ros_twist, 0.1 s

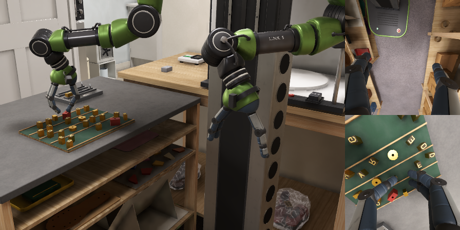R 294 -487 79, 15 2 -99, 96 -26 14, 22, tips 0 -20 145, 12 19 147, -12 20 147. L 224 189 139, 0 0 -100, 0 100 0, 126, tips 0 75 145, 12 -74 147, -12 -74 147. Base. Camera 955 642 533, -69 -63 -36, -68 74 0

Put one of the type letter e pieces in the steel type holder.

right_twist: {linear: {x: 0.088, y: 0.123, z: 0.004}, angular: {x: -0.13, y: 0.11, z: 1.86}}
right_gripper: {position: 0.022}
right_thumb: {thumb_x: 0.000, thumb_y: 0.000, thumb_z: 0.000}
right_index: {index_x: 0.000, index_y: 0.000, index_z: 0.000}
right_middle: {middle_x: 0.000, middle_y: 0.000, middle_z: 0.000}
left_twist: {linear: {x: 0.000, y: 0.000, z: 0.000}, angular: {x: 0.00, y: 0.00, z: 0.00}}
left_gripper: {position: 0.126}
left_thumb: {thumb_x: 0.000, thumb_y: 0.000, thumb_z: 0.000}
left_index: {index_x: 0.000, index_y: 0.000, index_z: 0.000}
left_middle: {middle_x: 0.000, middle_y: 0.000, middle_z: 0.000}
cmd_vel: {linear: {x: 0.000, y: 0.000}, angular: {z: 0.00}}
